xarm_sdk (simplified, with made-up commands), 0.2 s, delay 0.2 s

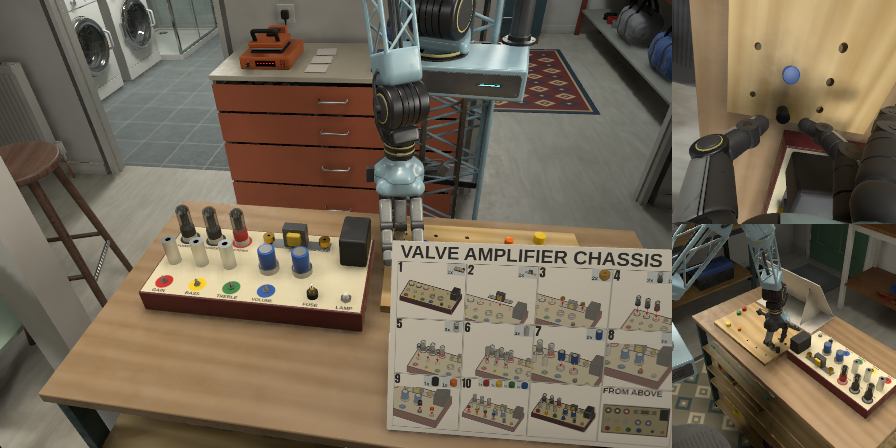R 574 -3 79, 5 2 -100, 94 33 5, 40, tips 0 -33 176, 30 122 159, 0 30 178, -30 123 158. Base. Camera 1363 160 708, -74 -29 -61, -33 94 -5
arm.set_servo_cartesian([574.0, -3.3, 78.7, 177.0, 0.1, 109.5])
arm.set_gripper_position(222)
arm.move_thumb(0.0, -32.8, 176.0)
arm.move_index(30.3, 122.2, 159.3)
arm.move_middle(0.0, 30.2, 178.3)
arm.move_ring(-30.3, 123.4, 158.3)
base.move(0.0, 0.0, 0.0)

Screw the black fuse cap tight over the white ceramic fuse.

arm.set_servo_cartesian([574.5, -2.8, 74.8, 177.0, 0.1, 109.5])
arm.set_gripper_position(220)
arm.move_thumb(0.0, -31.9, 176.0)
arm.move_index(30.3, 125.8, 155.8)
arm.move_middle(0.0, 30.3, 178.2)
arm.move_ring(-30.3, 126.2, 156.1)
base.move(-0.1, 0.0, 0.0)
